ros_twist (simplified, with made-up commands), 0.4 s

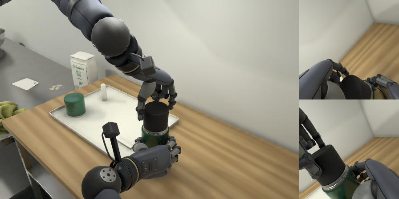R 510 19 104, 55 74 -39, 81 -58 5, 65, tips 21 9 125, 23 89 125, 5 88 125, -12 84 121, -28 84 109. L 519 26 202, -1 0 -100, -100 5 1, 51, tips 15 -2 125, 16 -92 126, 6 -44 74, -10 -40 66, -21 -39 60. Base. Camera 207 -353 533, 52 68 -52, 80 -60 2

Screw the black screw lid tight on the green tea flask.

right_twist: {linear: {x: 0.000, y: 0.000, z: 0.000}, angular: {x: 0.00, y: 0.00, z: 0.00}}
right_gripper: {position: 0.050}
right_thumb: {thumb_x: 0.000, thumb_y: 0.000, thumb_z: 0.000}
right_index: {index_x: 0.000, index_y: 0.000, index_z: 0.000}
right_middle: {middle_x: 0.000, middle_y: 0.000, middle_z: 0.000}
right_ring: {ring_x: 0.000, ring_y: 0.000, ring_z: 0.000}
right_little: {little_x: 0.000, little_y: 0.000, little_z: 0.000}
left_twist: {linear: {x: 0.001, y: 0.003, z: 0.002}, angular: {x: 0.01, y: -0.01, z: 1.95}}
left_gripper: {position: 0.051}
left_thumb: {thumb_x: 0.000, thumb_y: 0.000, thumb_z: 0.000}
left_index: {index_x: 0.000, index_y: 0.000, index_z: 0.000}
left_middle: {middle_x: 0.000, middle_y: 0.000, middle_z: 0.000}
left_ring: {ring_x: 0.000, ring_y: 0.000, ring_z: 0.000}
left_little: {little_x: 0.000, little_y: 0.000, little_z: 0.000}
cmd_vel: {linear: {x: 0.000, y: 0.000}, angular: {z: 0.000}}
